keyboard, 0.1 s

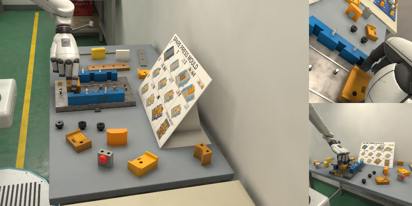R -294 675 1249, 0 100 -2, 26 -2 -97, 50, tips 22 18 177, 22 114 178, 9 63 89, -15 60 80, -31 60 72. Base. Camera 750, 3 52 85, 100 -6 0

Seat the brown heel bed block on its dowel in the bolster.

> f5 x15
